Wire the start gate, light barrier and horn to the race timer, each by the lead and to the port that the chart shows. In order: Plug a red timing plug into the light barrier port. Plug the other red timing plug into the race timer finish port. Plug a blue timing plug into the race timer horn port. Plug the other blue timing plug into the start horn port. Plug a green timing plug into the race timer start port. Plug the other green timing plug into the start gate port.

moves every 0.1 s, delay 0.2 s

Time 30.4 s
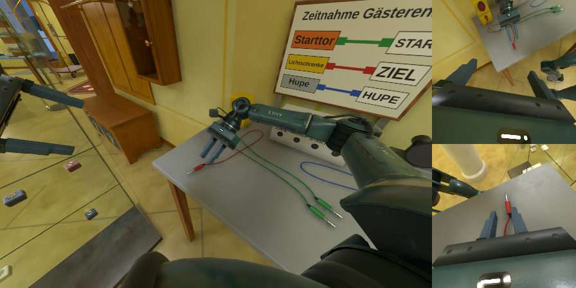C539 R492591340441566453438500578031e585554322 L429540314566560545526539411110e376562241

R499500500
R498501500
R493504500500499500500
R489508499
R488510497500499500500
R490511496
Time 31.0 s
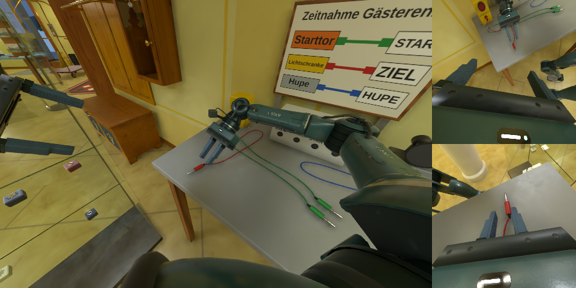C539 R490593340442566453437500578031e583555323 L429540314566560545526539411110e376562241

R493511496
R495510496
R497506497
R498503499
hold
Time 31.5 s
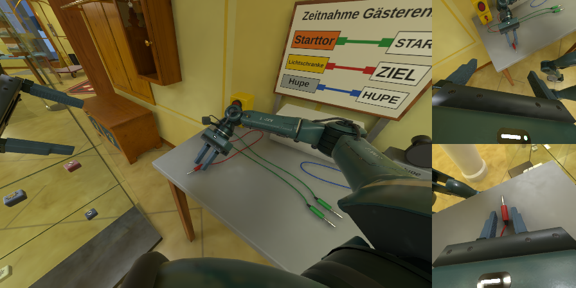C539 R486598338442566452437500578031e581558324 L429540314566560545526539411110e376562241

hold
hold
R500500500500500500469
hold
hold
hold
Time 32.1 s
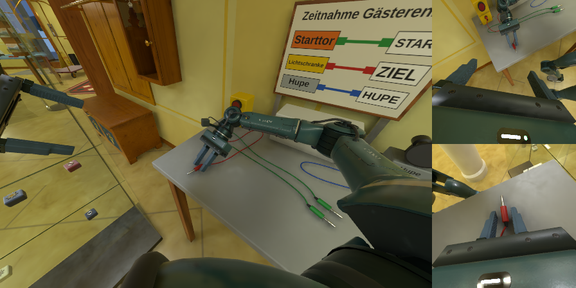C539 R485598338442566453437500578021e581558324 L429540314566560545526539411110e376562241

hold
hold
R500499500
R500498500
R499492500
R498483500500502500500
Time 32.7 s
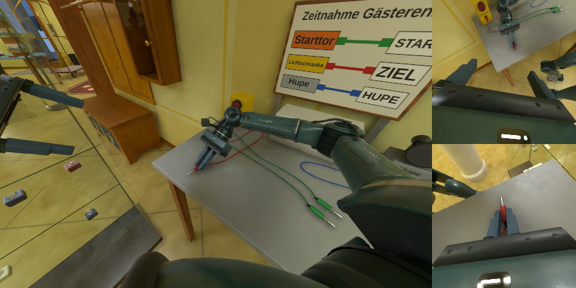C539 R485598338442566453437500578012e581558324 L429540314566560545526539411110e376562241

R494476502499506499500
R489473504498511498500
R484474505497514497500
R481475506497517498500
R481477506496517498500
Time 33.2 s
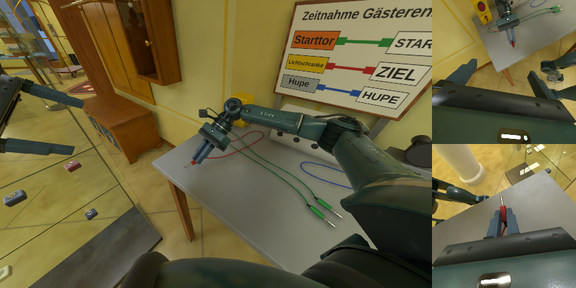C539 R482588339438566458446503584012e581553325 L429540314566560545526539411110e376562241

R484479506496515498500
R488485505497512499500
R493492502499507500500
R497497501500503500500
hold
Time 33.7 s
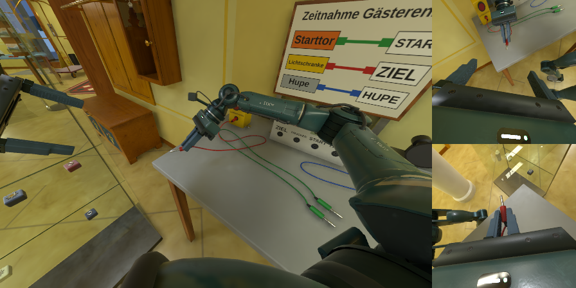C539 R474578342431566471470510595012e579548326 L429540314566560545526539411110e376562241

hold
hold
B500500497
B499501490
B498501480
B497502468
